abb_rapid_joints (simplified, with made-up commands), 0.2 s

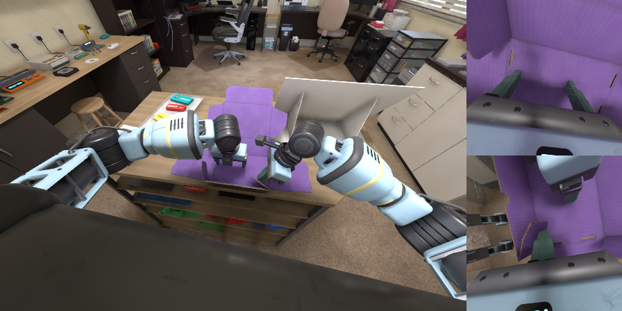R joints 77 25 -64 104 72 -86 -24, 447 -20 48, -3 38 -92, 100 6 -1, 0. L joints 88 27 -80 100 58 -89 73, 507 99 17, 22 1 -98, 5 -100 0, 90. Torso joints 453. Base. Head 12 51. Camera 158 16 503, 62 13 -78, 21 -98 0
T_ROB_R: MoveAbsJ [77.3,24.8,-63.6,103.6,72.1,-85.7,-24.4], v10, fine, tool0;
T_ROB_R: g_MoveTo 0.0;
T_ROB_L: MoveAbsJ [87.9,27.3,-80.0,100.4,57.7,-89.1,73.5], v10, fine, tool0;
T_ROB_L: g_MoveTo 90.0;
Set_torso [453.4];
Set_base [0.0,0.0,0.0];
Set_head [12.0,50.9];

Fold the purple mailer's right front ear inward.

T_ROB_R: MoveAbsJ [78.3,27.1,-62.0,100.7,74.4,-86.0,-29.2], v200, fine, tool0;
T_ROB_R: g_MoveTo 0.1;
T_ROB_L: MoveAbsJ [87.3,27.2,-80.4,99.7,57.3,-88.2,73.3], v40, fine, tool0;
Set_base [0.0,-0.1,0.0];
